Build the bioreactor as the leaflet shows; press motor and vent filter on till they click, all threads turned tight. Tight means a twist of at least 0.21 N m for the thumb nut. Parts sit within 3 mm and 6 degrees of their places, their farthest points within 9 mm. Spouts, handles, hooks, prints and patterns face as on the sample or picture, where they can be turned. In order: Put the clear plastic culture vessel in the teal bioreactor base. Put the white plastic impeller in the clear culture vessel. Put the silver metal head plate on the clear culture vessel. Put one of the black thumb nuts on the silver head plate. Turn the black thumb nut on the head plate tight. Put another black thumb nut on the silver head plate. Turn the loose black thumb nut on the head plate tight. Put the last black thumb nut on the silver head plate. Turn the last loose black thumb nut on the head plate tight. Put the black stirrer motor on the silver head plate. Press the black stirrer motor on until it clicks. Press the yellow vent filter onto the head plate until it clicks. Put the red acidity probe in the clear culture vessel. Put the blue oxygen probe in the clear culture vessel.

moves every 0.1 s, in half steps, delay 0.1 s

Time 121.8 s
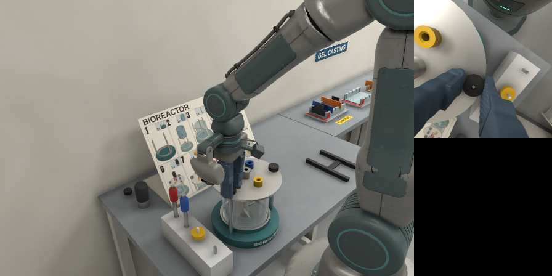C530 R508631407500600500428500431025e567509359

R496498507501612499500
R499498509500612500500
R501498509500612500500
R503498510500612500500
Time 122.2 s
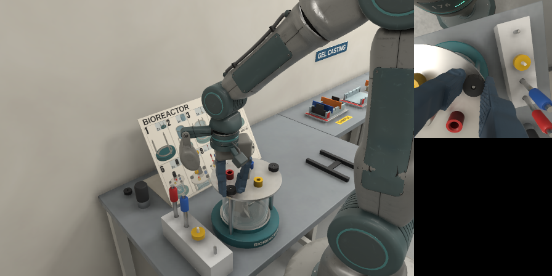C530 R507631409499600500400499507025e566509360

R505498510500612500500
R509498508500612500500
R510498506499612498500
R512498505499612498500
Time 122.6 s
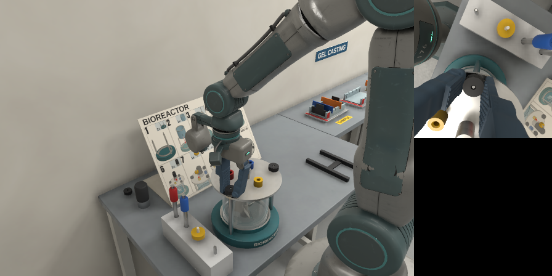C530 R509631412499600500438499579025e565509361

R513498503498606499500
R509498500500568500500
R504498499501528498500
hold
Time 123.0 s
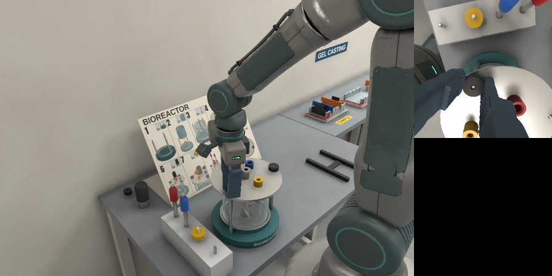C530 R510631412499600501483499598026e566509361

hold
R504498499498532500500
R507498497498556500500
R506498497500544500500
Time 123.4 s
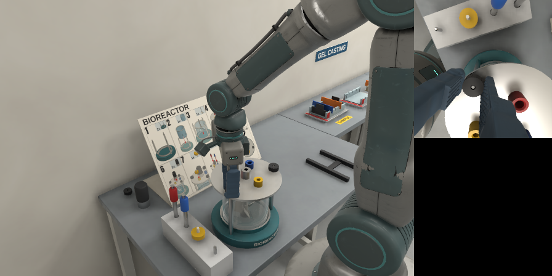C530 R510631412500600500497500600026e566509361

hold
hold
R502498498
R502498498498500500510
hold
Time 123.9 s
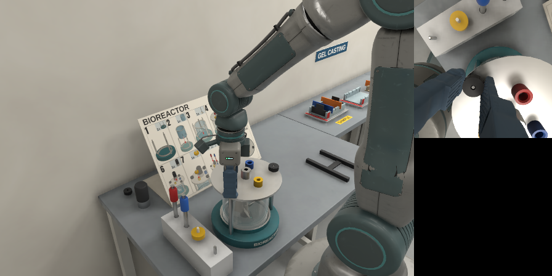C530 R511631412500600501510499599026e566509360

hold
hold
R502496498
R502490500500500500500
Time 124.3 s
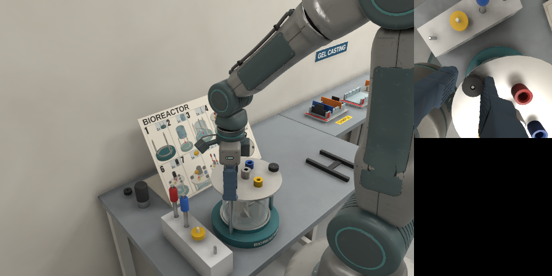C530 R511631412500600500511500599036e566509360

R502480502500498500500
R500464502500492500500
R496454502500482500500
R486460503500464500500
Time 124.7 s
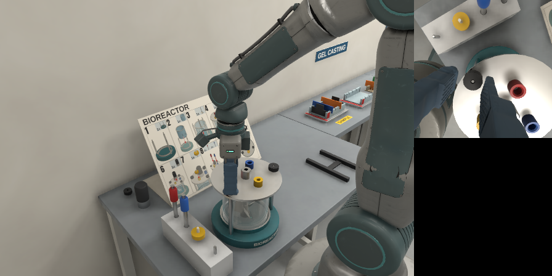C530 R511624413500600500504500600036e569509358

R474474507500444500500
R451488514500430500500
R430496519500422500500
R411506523500422500500
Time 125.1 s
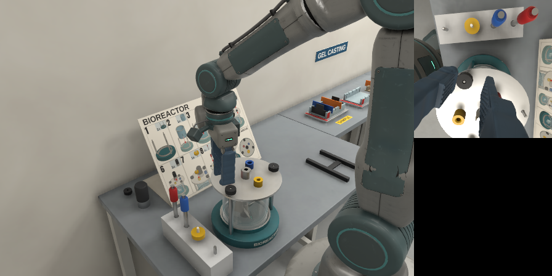C530 R500621416500600500456500590036e563509363

R400514527500424500500
R398518532501428503500
R400520535500430503500
R401518541500432503500
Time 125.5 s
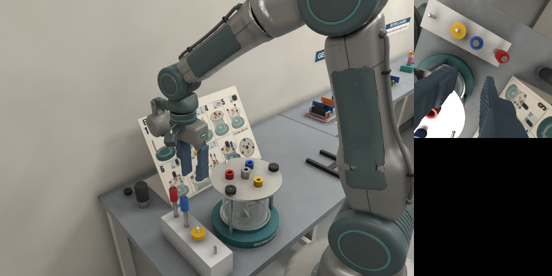C530 R478625423501600500415500553036e545514374

R403518545501434502500
R404520549501434502500
R406522553501434502500
R411526555500436502500
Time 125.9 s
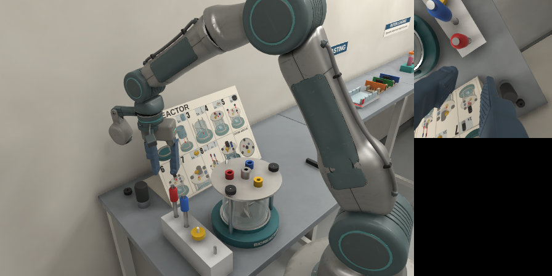C530 R457630433501600500400501505036e527524385

R415532557500436504500
R422544557500432504500
R430556558500432502500
R437570555501432503500
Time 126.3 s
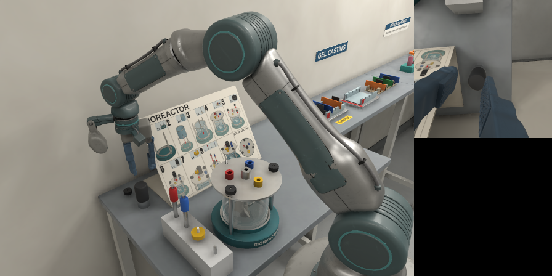C530 R439640445501600500410500456036e512539396

R445578554501434503500
R456582550501438503500
R465582544500442503500
R478564532503456503500
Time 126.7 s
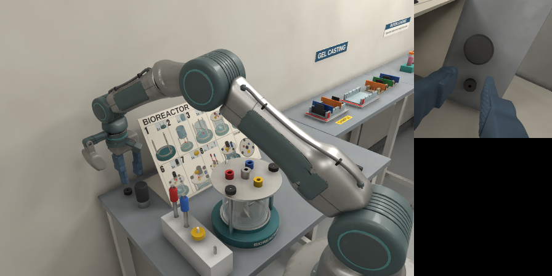C530 R429655455501600499436500423036e503554403

R487540522502472503500
R495516510501486502500
hold
hold
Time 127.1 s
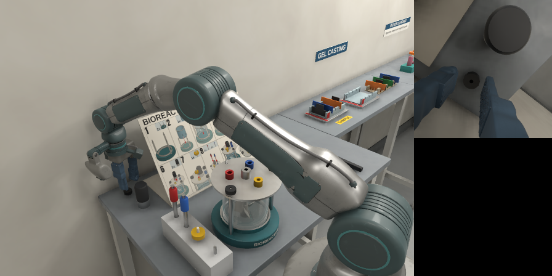C530 R426664459500600500452500412036e499563407

hold
hold
hold
R505496502
hold
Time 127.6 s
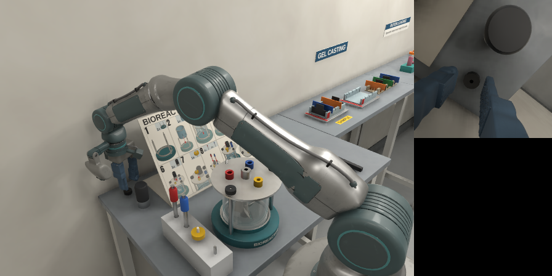C530 R426663459500600500451500413036e499563407

hold
hold
R499512498
R499526498
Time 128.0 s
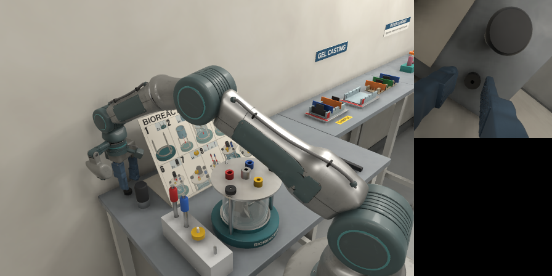C530 R426664459500600500451500413036e498564408

R499536498
R503536501
R505530502
R505516504
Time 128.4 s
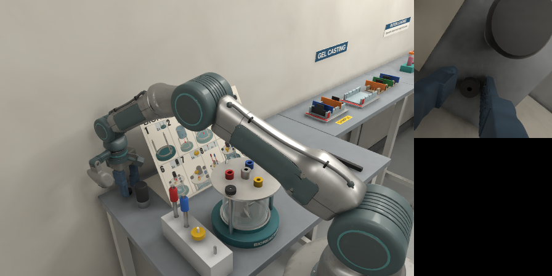C530 R426673459500600500451500413036e497568409

R504504503
hold
R503498498501500502464
hold
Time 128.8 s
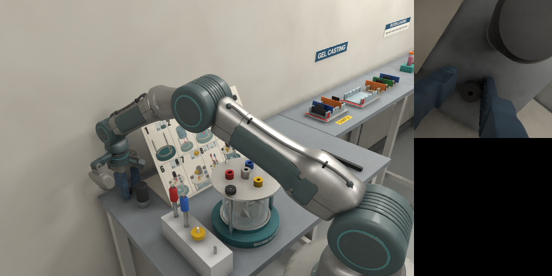C530 R426674459500600500451500413036e497568409

hold
hold
R503494501
R503480501
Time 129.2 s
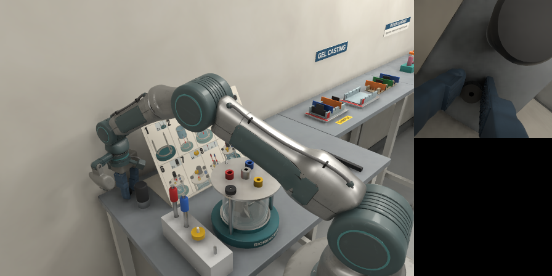C530 R426673459499600500451500413025e497568409

R502464499
R502456499
R503458498
R504474500
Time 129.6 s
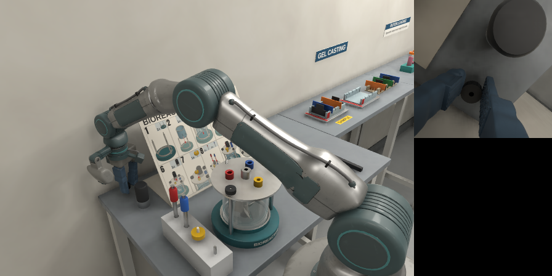C530 R426666459499600501451500413025e498564408

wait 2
R502498499
R502496499
hold
R504488495500496500500
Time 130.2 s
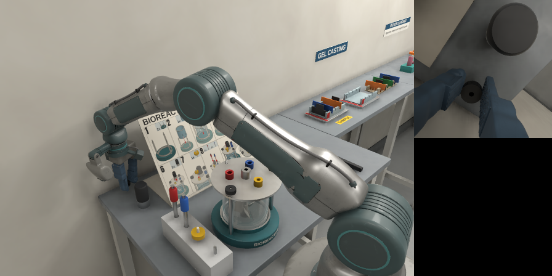C530 R426665459499600500451500413025e499564408

R509474491500488500500
R516450480500474500500
R525424469499458498500
R536406463499446498500
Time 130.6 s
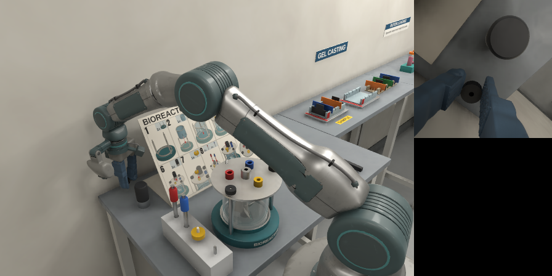C530 R428658456499600501464500407025e502555404

R551404462499438498500
R564412464500434498500
R578424467498432498500
R591440474498432498500
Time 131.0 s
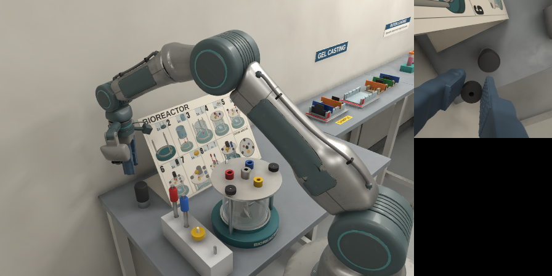C530 R437640450499600501505501400025e511541398

R603454481498432498500
R611466486499436497500
R613476488499438497500
R613480492499440497500
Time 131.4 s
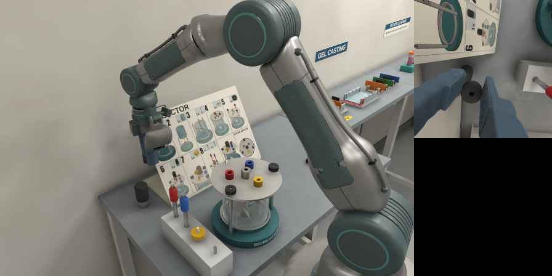C530 R461630445500600501557501418025e531524389

R613482495500442497500
R615482498500444497500
R614482500500444497500
R612482504499442498500
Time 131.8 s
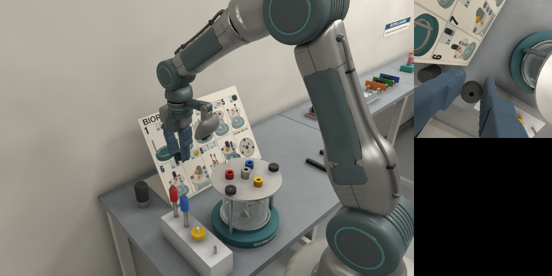C530 R485626444500600501587500450025e546516383

R614482508498438496500
R601486507499434496500
R578494506499428496500
R549500505500436498500
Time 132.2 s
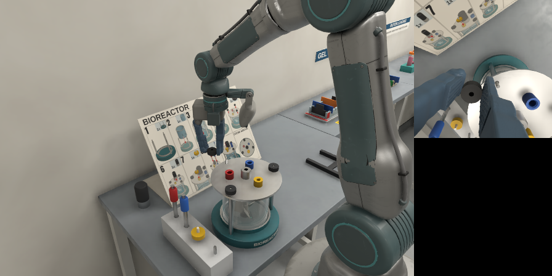C530 R507623445501600500600499496025e556512378

R524502503500456498500
R510502499500474498500
hold
R500498498500496500500
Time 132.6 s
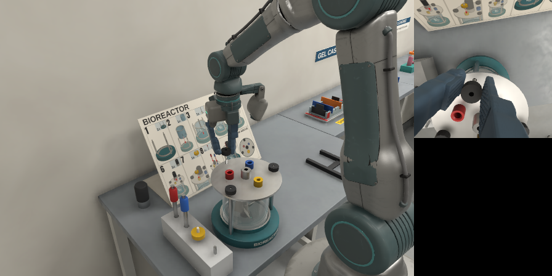C530 R512624446502600500596498526025e557512377

hold
hold
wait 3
R501498496
hold
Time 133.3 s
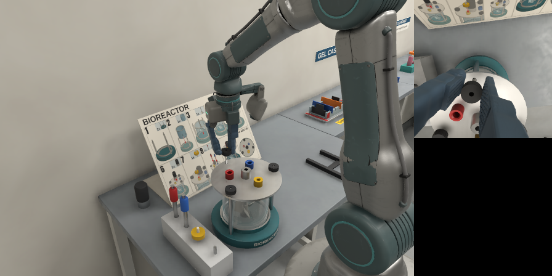C530 R512624446502600500596498527025e557512377

hold
hold
R500504500
R500510500
R500514500
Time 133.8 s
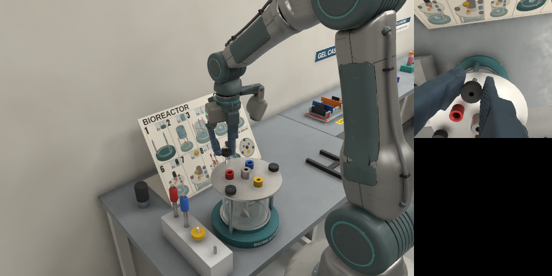C530 R512625446502600500596498527025e557512378

R501514498
R502514499
R502514499
R501516498
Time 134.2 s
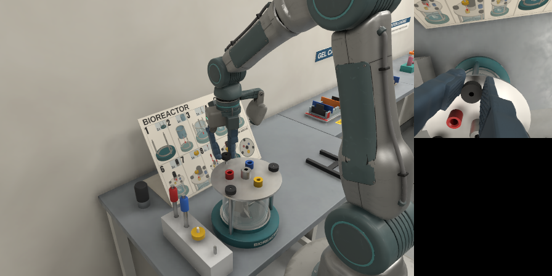C530 R512629446502600500596498527025e556513379

R501514498
R501506496
hold
hold
R504502493502548501500
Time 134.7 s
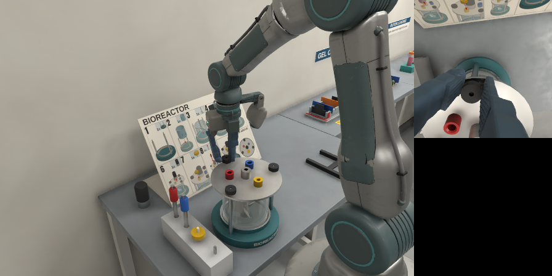C530 R512630446502600500596498527025e555513380

R510502486504598501500
R508502483504618501500
R505502482502618500500
R500502481501618502500
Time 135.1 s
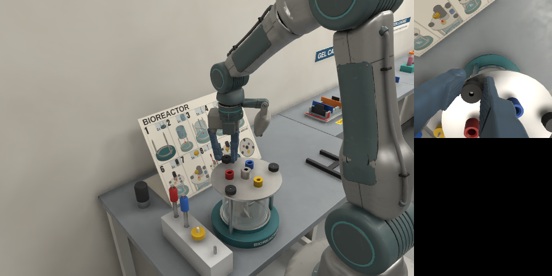C530 R514630444502600501592499460025e557512378

R498502480501618502500
R494502481500618503500
R490502483500620503500
R486502486501620503500
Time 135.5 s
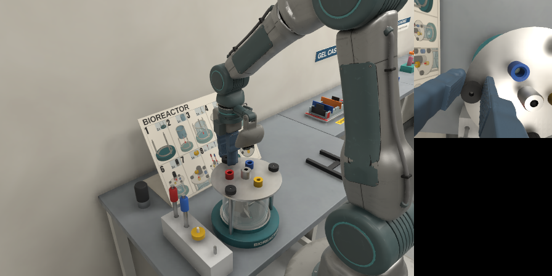C530 R513630441501600500527500404025e557512376

R485502490502618502500
R484502493502618502500
R482502497503618503500
R482502501502618504500
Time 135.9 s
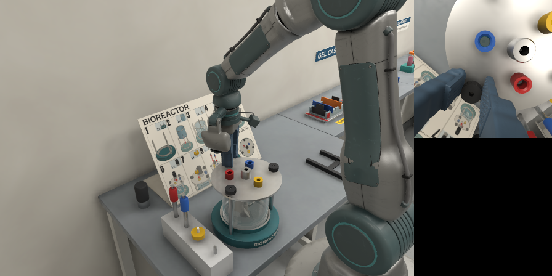C530 R510630439501600500443500418025e556512376

R484502503501618502500
R485502507502618501500
R489502510502618501500
R491502513500618500500
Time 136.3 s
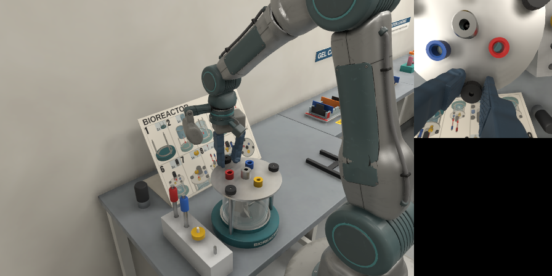C530 R507630440500600500400500492025e554513378

R494502514500620500500
R498502515502620501500
R503502514501618502500
R506502513500618500500
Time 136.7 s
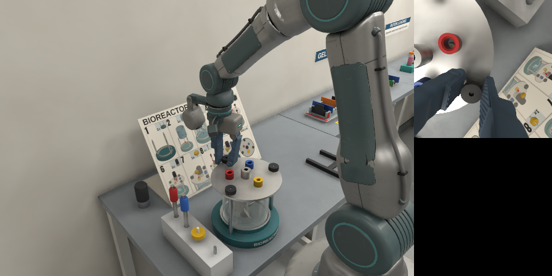C530 R506631444500600500431500572025e553514380

R509502512500620500500
R511502510500620500500
R513502507500610500510
R508502502500570500500
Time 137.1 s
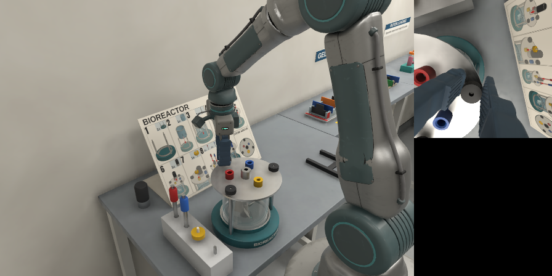C530 R508631447499600500511500599025e554514381

hold
hold
R503498497500492500500
R504496499500452500500
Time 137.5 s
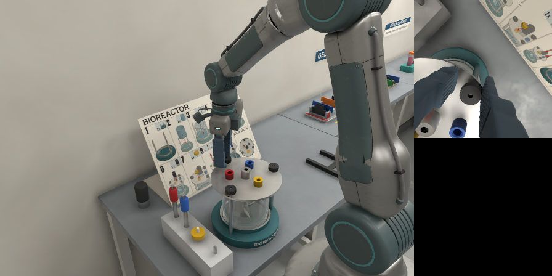C530 R508631447500600500531500595036e554514382

R504494499500408500500
R497496496502386500500
R490498494502382500500
R486498490500382500500
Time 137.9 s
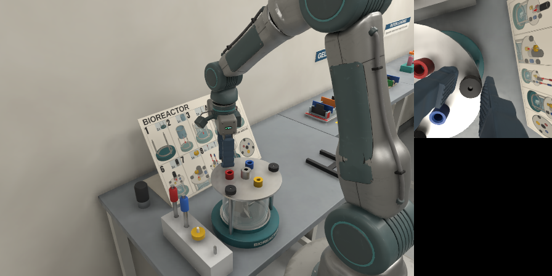C530 R508631447500600501464499593036e554514381

R489496487500382500500
R492496485500382500500
R497498482500384500500
R499498483498384501500
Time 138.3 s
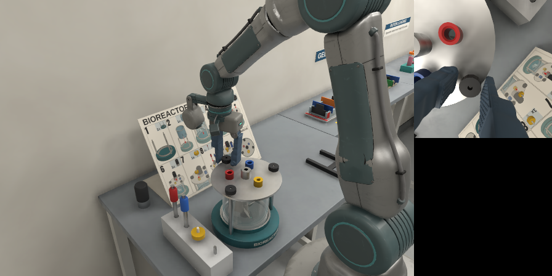C530 R506631444500600501405500531036e553513380

R502498481498382500500
R504498482500382500500
R508498483500384500500
R512498486500384500500
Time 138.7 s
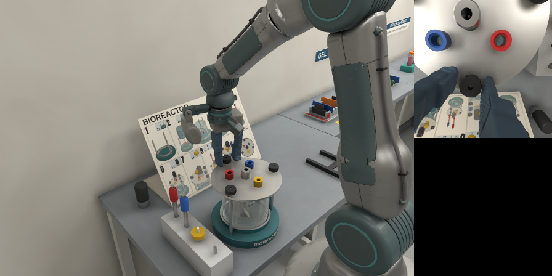C530 R506631441500600501416500446036e555513378

R516498490500382500500
R517498492500382500500
R518498496500382500500
R516498500500382500500
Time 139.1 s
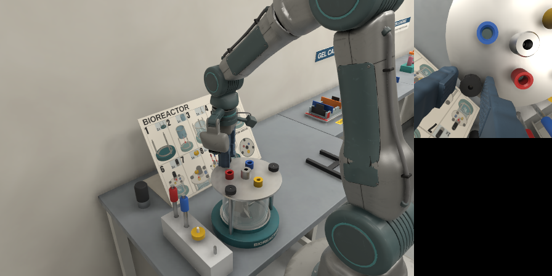C530 R509631439499600501488500401036e557512376

R516498502500384500500
R515498505500384498500
R514498508501382498500
R512498511500382500500
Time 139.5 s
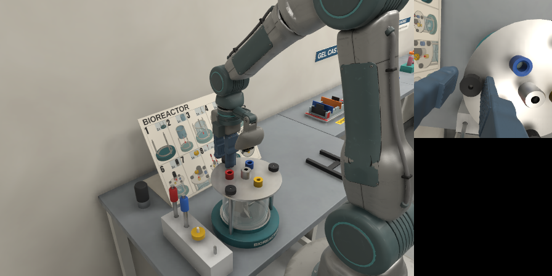C530 R512631440500600500569500428036e557512376

R509498514500382500500
R506496515502382499500
R499498513502390499500
R496498506500432500500
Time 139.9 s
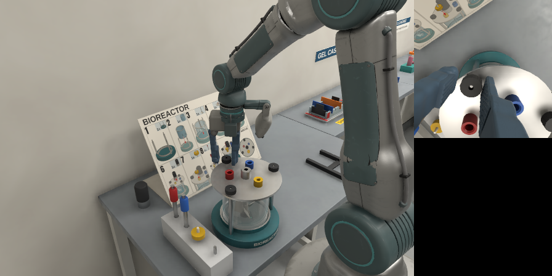C530 R514631443500600500600500507036e557512378

R496498501500476500464
hold
hold
hold
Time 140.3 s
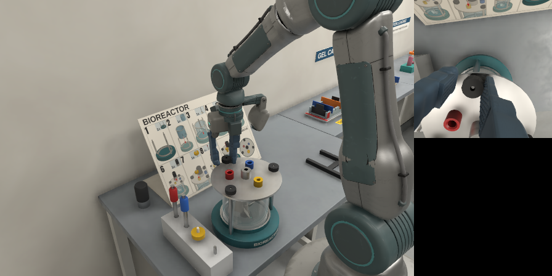C530 R513631444500600500596500527031e556513379

hold
hold
R501498496499508502500
R500498492499550502500
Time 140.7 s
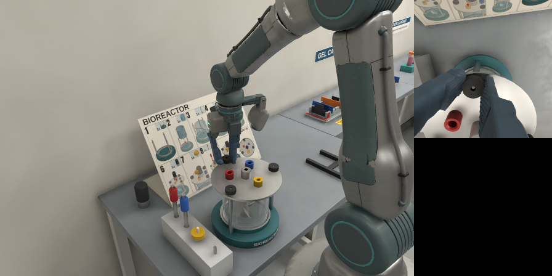C530 R513631444500600500596499526025e556513379

R501498486500594502500
R498498484500612502500
R495498484500616502500
R493498485501618502500
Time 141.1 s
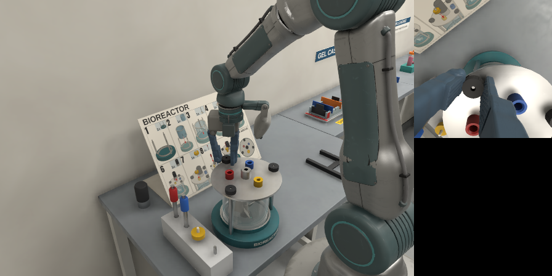C530 R513631442500600500592500460025e557512377

R490498487501618502500
R488498490501618501500
R486498493501616503500
R486498497501616503500
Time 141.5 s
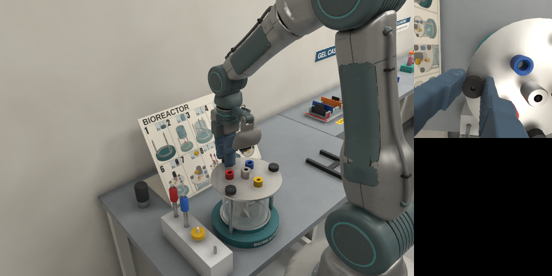C530 R511631440500600500526500404025e556512377

R486498500502618502500
R486498503502618502500
R487498506501618502500
R489498509501618502500
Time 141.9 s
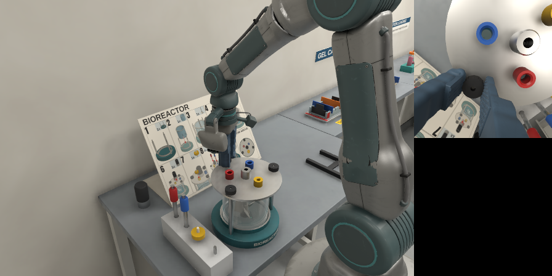C530 R508631440500600500452500412025e555512378

R492498509503616500500
R495498511503616500500
R497498512502618501500
R500498512502618500500
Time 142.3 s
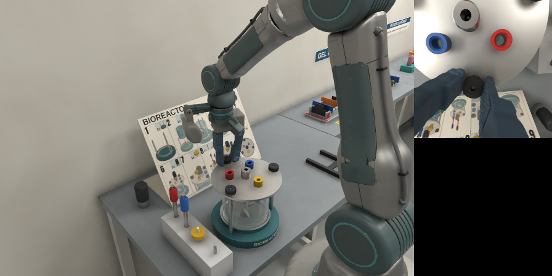C530 R506631443499600500400499493025e554513380

R504498512500618500500
R507498511500618500500
R509498509502616499500
R511498507502616499500
